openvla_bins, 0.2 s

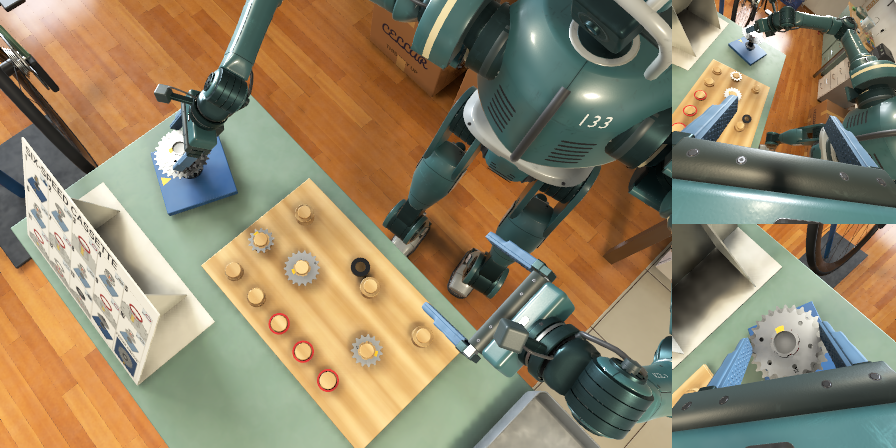R -321 -160 1043, -62 35 70, -16 -93 32, 85. L 164 68 651, -50 -49 72, 67 -74 -5, 110. Base. Camera 1084, 2 -32 -95

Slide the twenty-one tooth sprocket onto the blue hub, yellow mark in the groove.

128 130 133 128 128 128 172 128 128 128 128 128 128 255 128 128 128
